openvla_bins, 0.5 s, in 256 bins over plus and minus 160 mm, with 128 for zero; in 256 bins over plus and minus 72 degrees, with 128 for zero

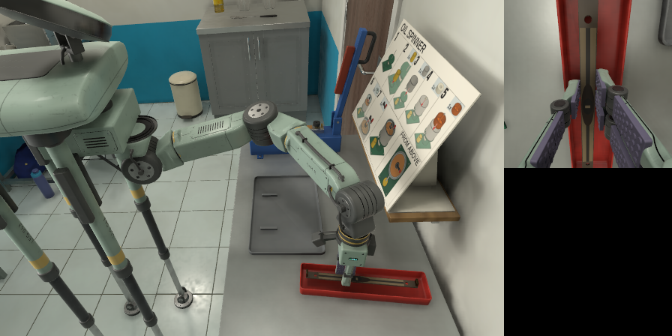R 224 253 804, 7 77 64, 15 -64 75, 17. Base. Camera 778, -8 -77 -63

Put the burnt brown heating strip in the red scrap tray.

155 133 135 128 127 127 27 128 128 128
